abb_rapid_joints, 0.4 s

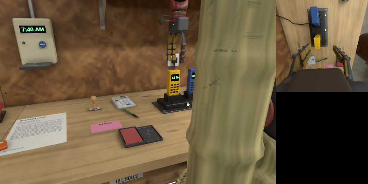R joints 15 16 20 75 0 69 75, 644 -165 259, 0 -1 -100, -100 0 0, 85. Torso joints 245. Camera -106 278 373, 90 -30 -31, -32 -95 -1
MoveAbsJ [15.0,15.7,20.4,74.5,-0.3,68.9,74.8], vmax, fine, tool0;
g_MoveTo 84.9;
Set_torso [244.7];

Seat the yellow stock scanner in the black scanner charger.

MoveAbsJ [15.1,10.8,20.6,78.5,-0.4,70.2,74.8], vmax, fine, tool0;
